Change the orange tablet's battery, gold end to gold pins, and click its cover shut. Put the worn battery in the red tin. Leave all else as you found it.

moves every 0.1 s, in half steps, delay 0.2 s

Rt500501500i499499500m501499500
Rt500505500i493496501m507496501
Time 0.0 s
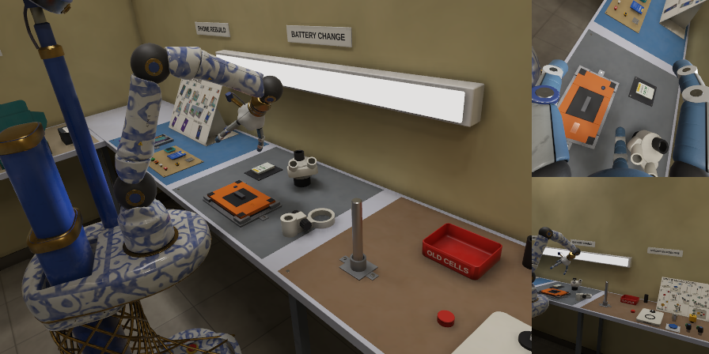C526 R463615568453568556581507558142t500418647i571541647m429541647e424540504

Rt500519505i477487506m523487506
Rt500520505i474485506m526485506
Rt500520503i474485503m526485503
Rt500512501i474485500m526485500
Rt500510499i476486498m524486498
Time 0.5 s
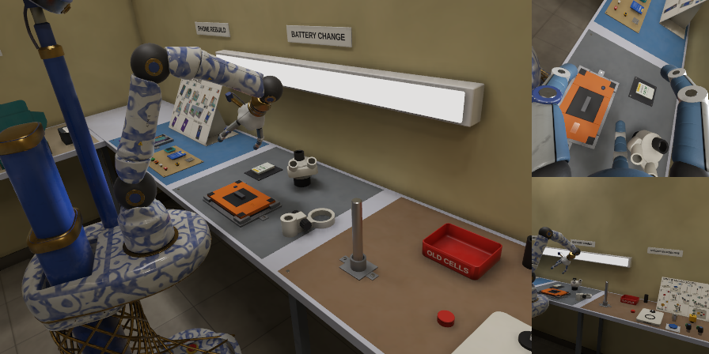C526 R463615568453568556581507558103t500436651i550529652m450529652e424540504

Rt500510498i479488498m521488498
Rt500512497i481489497m519489497
Rt500512496i482490496m518490496
Ri486492496m514492496
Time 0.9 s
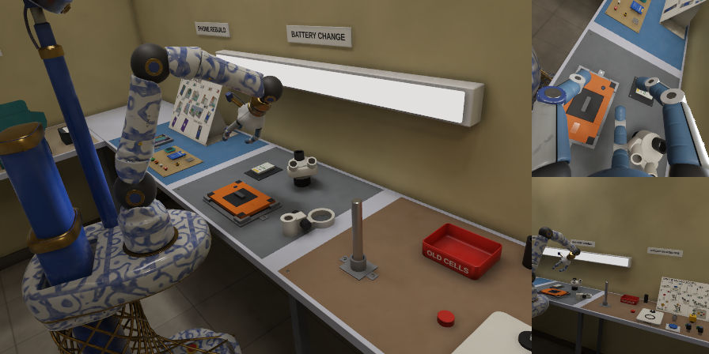C526 R463615568453568556581507558052t500451650i523513651m477513651e424540504

hold
hold
R499502499500500497500
R496520493500504489500
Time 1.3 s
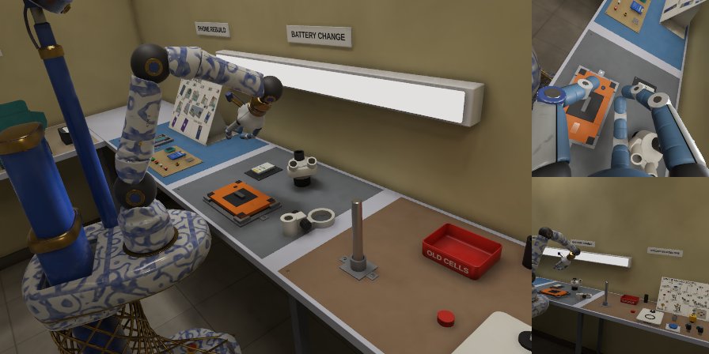C526 R463615568453568556581507558022t500461647i508504647m492504647e424540504

R490538488499508475500
R485548484497512459500
R484552482497514448500
R479558475498512452500
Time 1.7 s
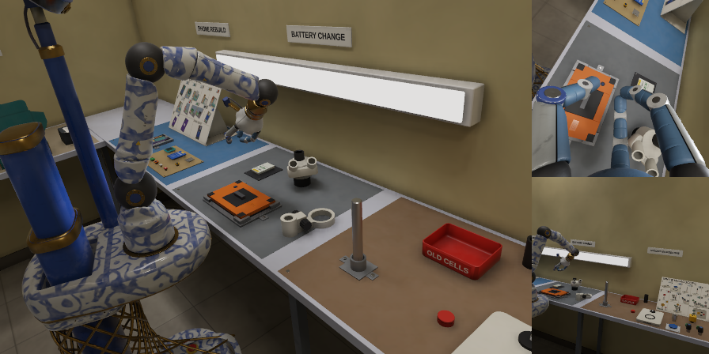C526 R462621566465574558584497555021t500461647i507504647m493504647e415537502

R479564470497510465500
R484570474484504479500
R490572485469500490500
R493562496453498495500
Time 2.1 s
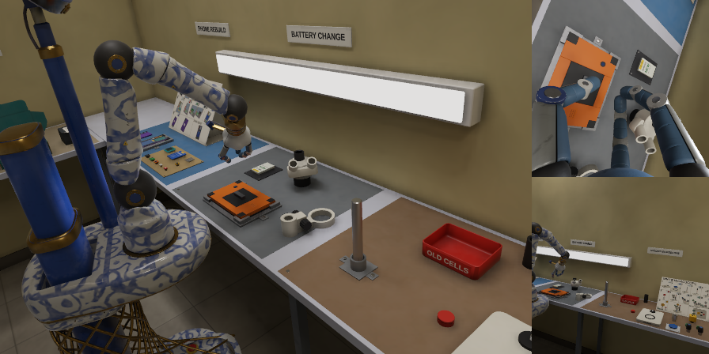C526 R459634561493581558583472548021t500461647i507504647m493504647e403535499

R496550502442498495500
R499542504438500494500
R500544506442500492500
R502546504460500493500
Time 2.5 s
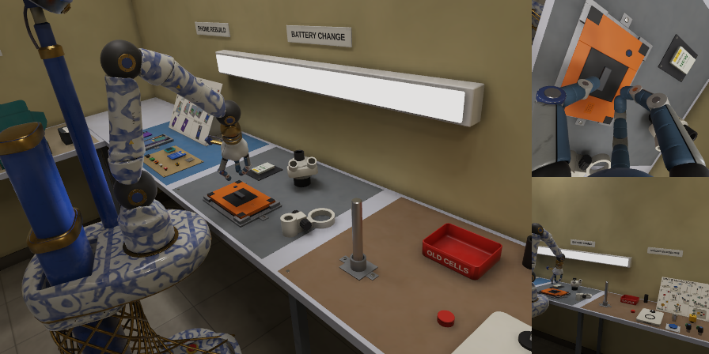C526 R458648559497597526581488557021t500461647i507504647m493504647e411537505

R500544500479500497500
R500528497490500499500
hold
hold
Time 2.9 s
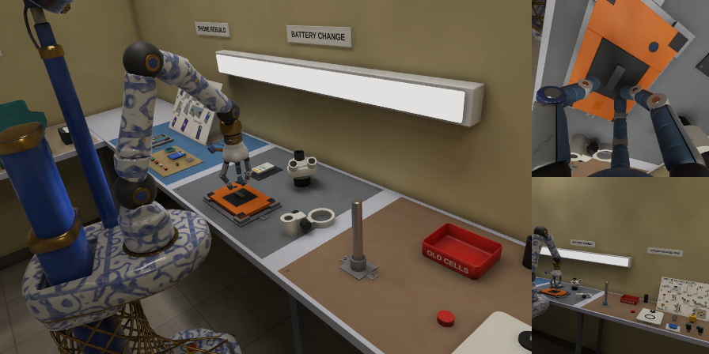C526 R458657559500600501581500559021t500461647i507504647m493504647e418540513

R500498500
R500502500t500503500i497499500m503499500
R500512503t500505500i496498500m504498500
R500524503t500505500
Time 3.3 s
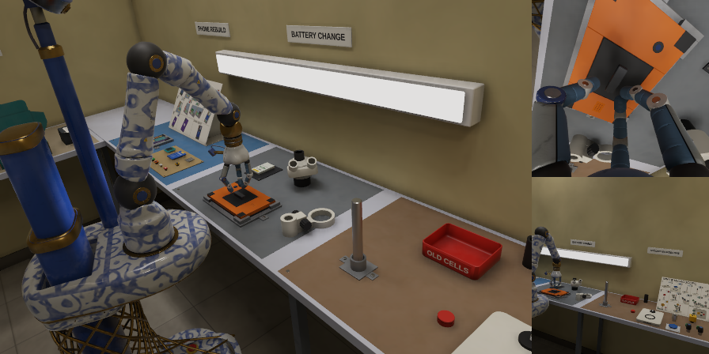C526 R458657559500600500581500559021t500461647i507504647m493504647e418540514

R501530501500502500500t500505500
R500530500t500505500
R500526500t500505500
R500518500t500505500
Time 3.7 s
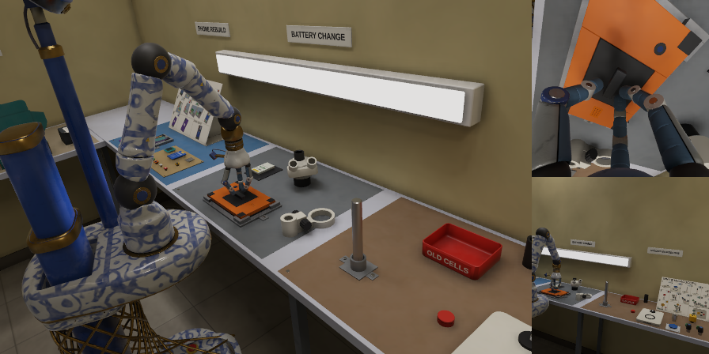C526 R458663559500600500581500559016t500467647i507503648m493503648e422542516

R497510497t500505500
R496506496t500505500
R496506496t500505500
Rt500507497i488494493m512494493
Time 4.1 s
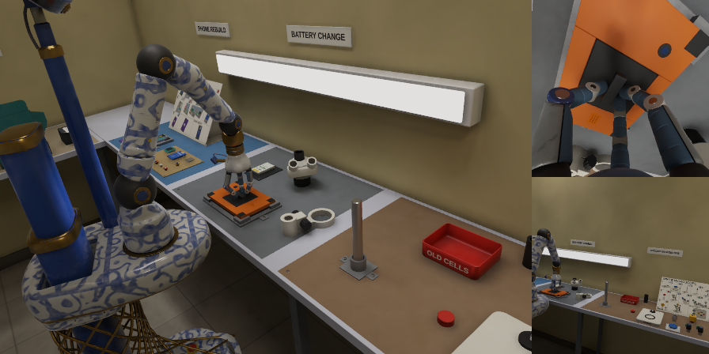C526 R458665559500600500581500559012t500473647i506503648m494503648e422542517

Rt500522490i471483476m529483476
Rt500534479i459476454m541476454
Rt500537476i457476447m543476447
hold
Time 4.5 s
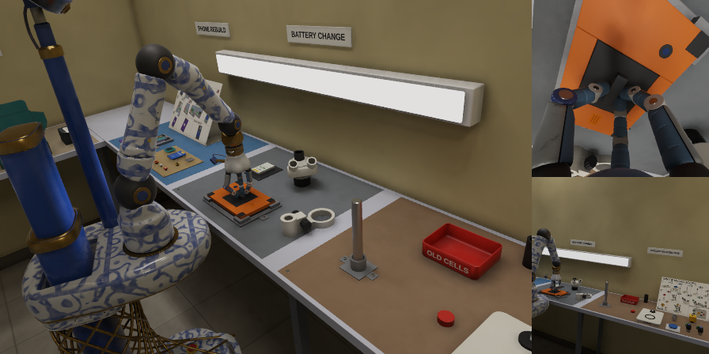C526 R458665559501600500581499559007t500476646i505502647m495502647e422542517

Ri458476448m542476448
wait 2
R499500499
R499498499
R499494499
R499490499
R499488499
R500490500
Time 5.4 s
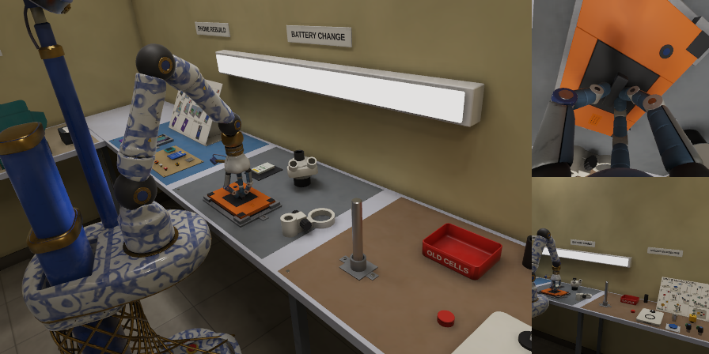C526 R458665559500600500581500559006t500477645i505502647m496502647e422542516

hold
hold
hold
R492488517500504500500t500531481i461478457m539478457
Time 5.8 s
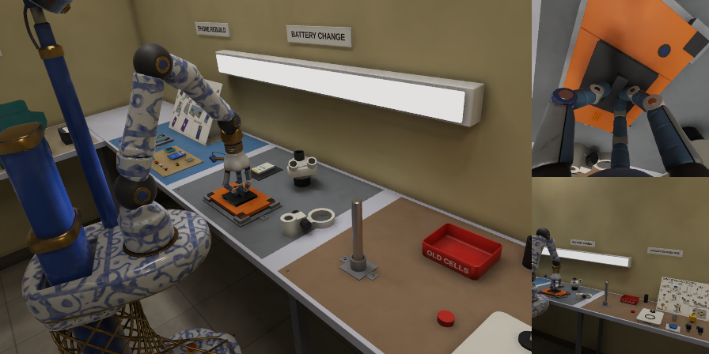C526 R457663559500600500581500559006t500477645i505502647m496502647e421542516

R483480536501508501500t500526486i465481466m535481466
R474480560500514503500t500521490i470484474m530483474
R466486578500520503500t500518492i473485478m527485478
R461492589499524504500t500516493i475486481m525486481
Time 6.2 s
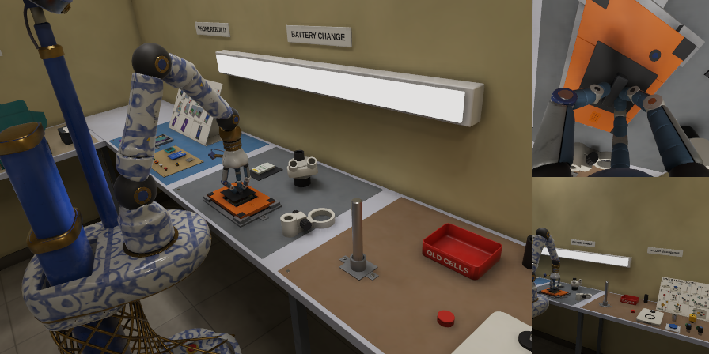C526 R455661564500600500583500555006t500477645i505502647m495502647e420542518

R459496591500528506500t500514494i477488483m523488483
R461500592500528506500t500505498i479494486m521494486
R461502589500528506500t500493505i498506501m501506501
R475502556499518504500t500496505
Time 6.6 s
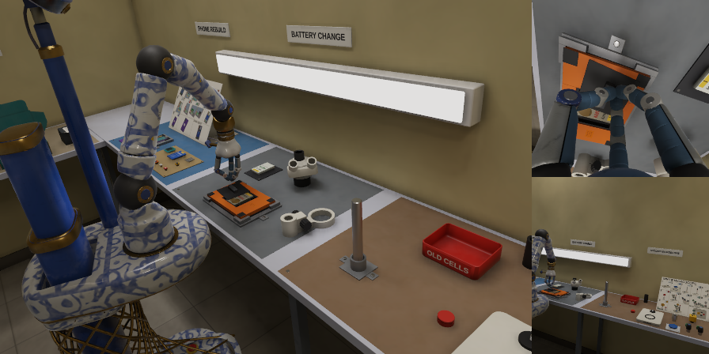C526 R447659583496600500592504538002t500486642i505496646m495496646e421546528

R491500519
R500498500t500503501
Rt500506500
R500500500500500500500t500501500i502503500m499502500
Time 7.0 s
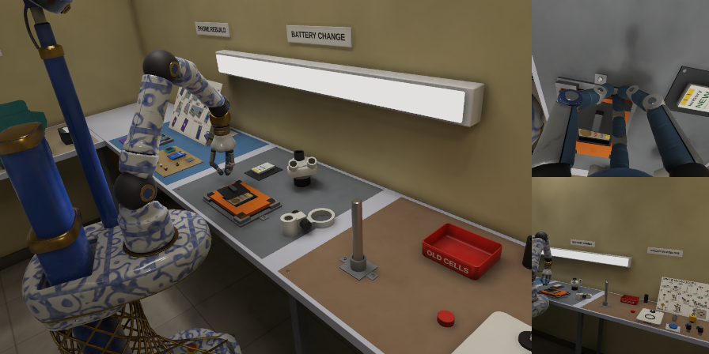C526 R442659593494600499596506528005t500481647i506502648m493502648e421548533

Rt500495499
Rt500495499m500502499
Rt500495499i500500499
Rt500494500m501500499
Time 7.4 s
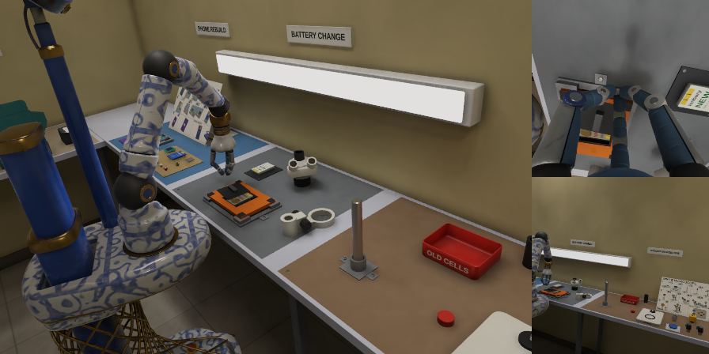C526 R442659593494600499596506528008t500482646i508504648m492504648e421548533

Rt500493500
Rt500492500
Rt500492501
Rt500491501
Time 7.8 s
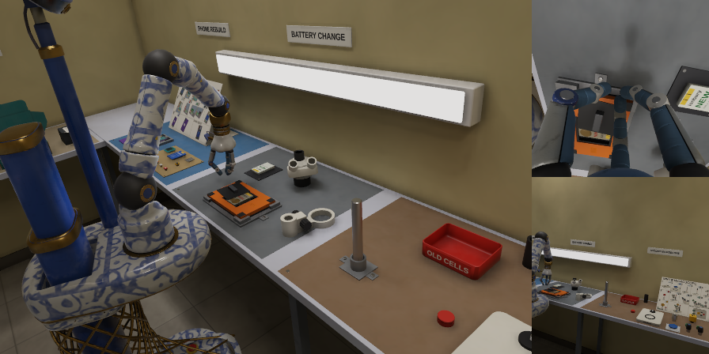C526 R442659593494600499596506528012t500475646i508504647m493504647e421548533

Rt500491501
Rt500492500
hold
hold
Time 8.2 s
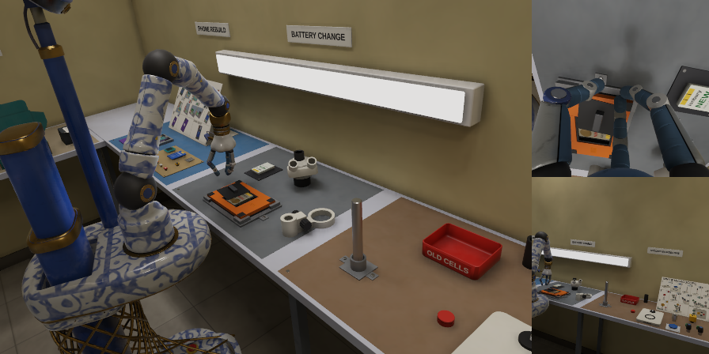C526 R442659593494600499596506528019t500464647i508504647m493504647e421548533

R504484490500496500500
R509470476501490499500
R519470450501484496500
R529482428501478493500
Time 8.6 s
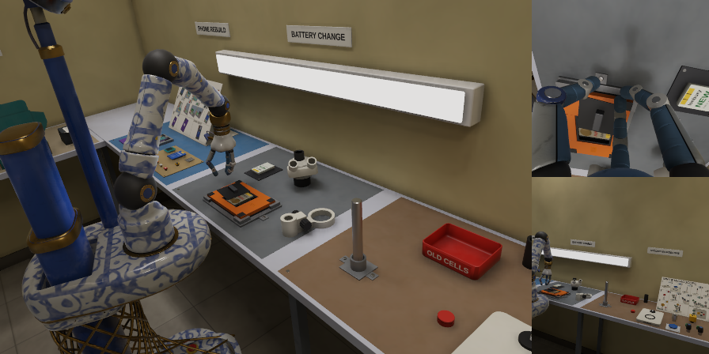C526 R443657591494600499595506530022t500461647i508504647m493504647e420546530

R533496421501476493500
R530508424500476494500
R524518445500482497500
R513522468500490497500
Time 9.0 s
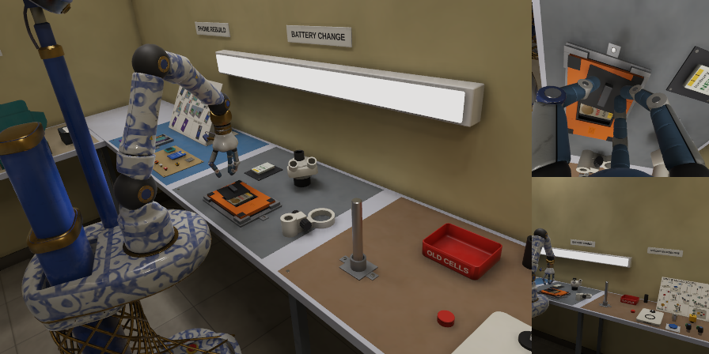C526 R449655577499600500589501545022t500461647i508504647m493504647e417542520

R504516487
hold
R500500500
hold
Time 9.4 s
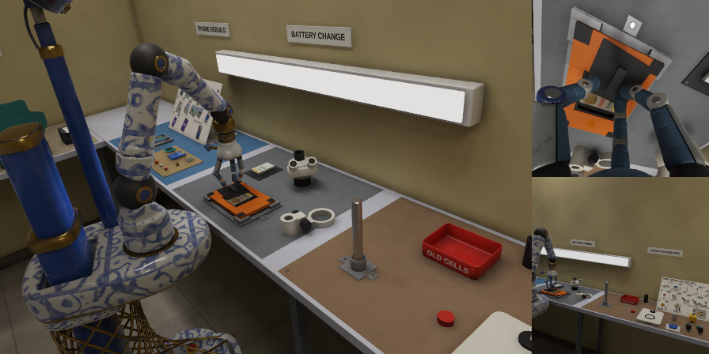C526 R451658571500600500586500551022t500461647i508504647m493504647e418541519

Rt500503500i497499500m503498500
R501510501t500505500i496498500m504498500
R502520504499502501500t500505500
R502524504t500505500m503499499
R501524501t500505500
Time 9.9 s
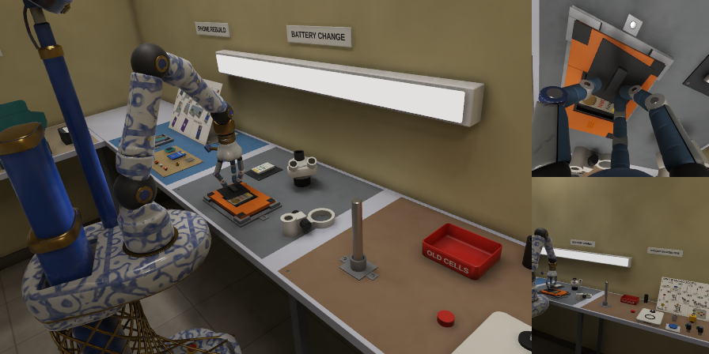C526 R451660571500600500586500551017t500465647i507503648m494503648e419542521

R500520500t500505500
R500516500t500505500
R497508497t500505500
R496502496t500506500
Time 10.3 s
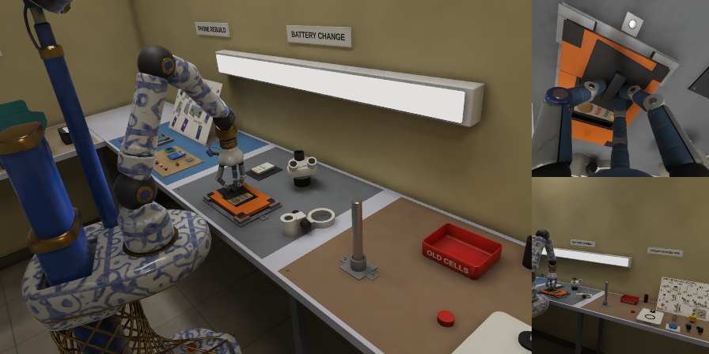C526 R452665571500600499586500550013t500470647i506502648m494502648e422544523

Rt500507497i488494493m512494493
Rt500522490i471484476m529484476
Rt500534479i459477454m541477454
Rt500537476i457477447m543477447
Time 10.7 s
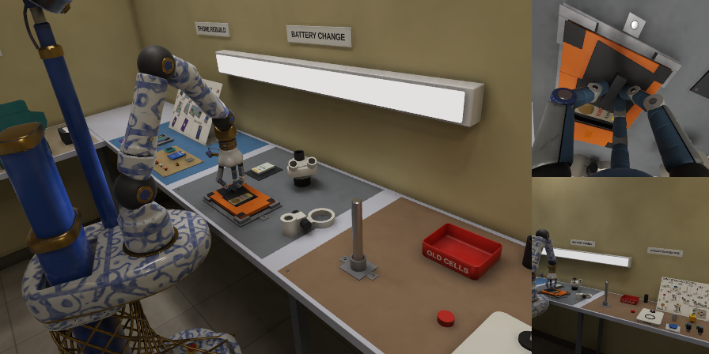C526 R451665571500600500586500550009t500474646i505502647m494502647e421544523

Ri457477448m543477448
hold
hold
R500496500
